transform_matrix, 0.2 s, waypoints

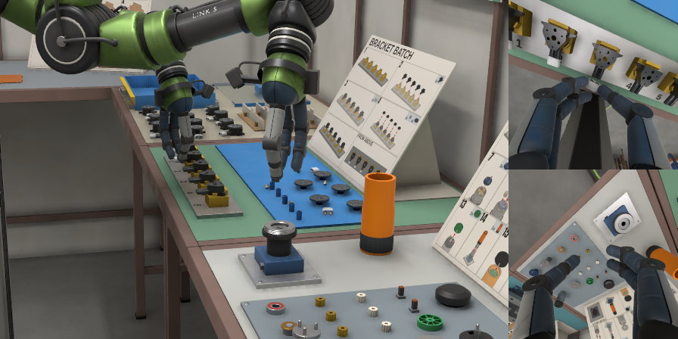R 333 -441 993, 0 0 -100, 55 84 0, 38, tips 0 -28 145, 12 27 147, -12 27 147. L 275 98 870, 4 5 -100, 27 -96 -4, 10, tips 0 15 145, 12 -15 147, -12 -9 145. Base. Camera 13 -1514 1311, 24 93 -28, 97 -25 2
right matrix: -0.836 0.548 0.002 0.333 0.548 0.836 0.000 -0.441 -0.001 0.001 -1.000 0.993; gripper: 0.038; thumb: 0.000 -0.028 0.145; index: 0.012 0.027 0.147; middle: -0.012 0.027 0.147
left matrix: 0.963 0.268 0.042 0.275 0.266 -0.963 0.053 0.098 0.055 -0.040 -0.998 0.870; gripper: 0.010; thumb: 0.000 0.015 0.145; index: 0.012 -0.015 0.147; middle: -0.012 -0.009 0.145
base: 0.000 0.000 0.000

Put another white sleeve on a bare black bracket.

right matrix: -0.828 0.561 -0.004 0.333 0.561 0.828 0.001 -0.441 0.004 -0.001 -1.000 0.993; thumb: 0.000 -0.028 0.146
left matrix: 0.928 0.372 0.007 0.268 0.371 -0.926 0.070 0.095 0.032 -0.062 -0.998 0.848; gripper: 0.000; thumb: 0.000 0.008 0.142; index: 0.012 -0.006 0.144
base: 0.000 0.000 0.001
